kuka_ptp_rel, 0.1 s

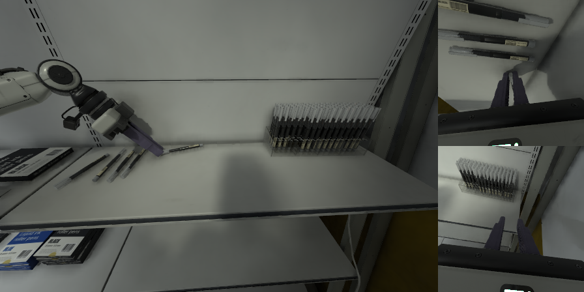R joints 111 83 -48 105 104 -101 11, 405 -405 1313, 70 23 -67, 31 -95 0, 30. L joints 127 73 -110 100 120 -73 149, 492 297 1117, 32 -48 -82, 84 55 0, 10. Torso joints 373. Base. Head 13 31. Camera 158 20 1366, 84 20 -51, 23 -97 0

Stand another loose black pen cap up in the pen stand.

R: PTP_REL {A1 -0.03, A2 0.09, A3 0.00, A4 0.00, A5 0.04, A6 0.04, A7 -0.07}
L: PTP_REL {A1 0.65, A2 -0.57, A3 0.78, A4 -0.78, A5 0.45, A6 -1.30, A7 0.42}
L: GRIP(0.0)
